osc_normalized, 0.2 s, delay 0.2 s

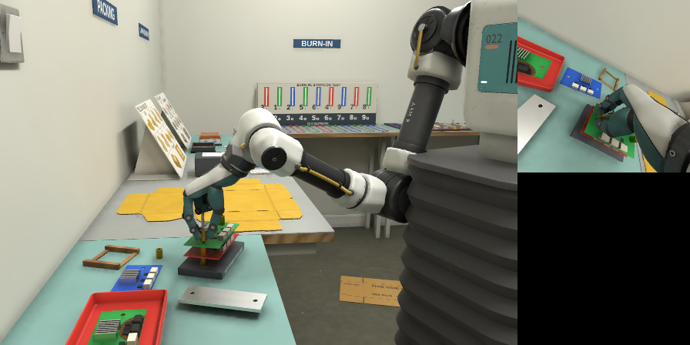R 498 -280 886, 1 1 -100, 77 -63 1, 5, tips 15 36 125, 25 56 126, 7 56 126, -11 42 58, -22 41 53. Base. Camera 757 500 1190, -42 -88 -22, -90 43 0

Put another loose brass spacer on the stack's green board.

[0.000, 0.000, 0.000, 0.000, 0.000, 0.000, 1.00, 0.000, 0.000, 0.000, 0.000, 0.000, 0.000, 0.000, 0.000, 0.000, 0.000, 0.000, 0.000, 0.000, 0.000, 0.000, 0.000, 0.000, 0.000]
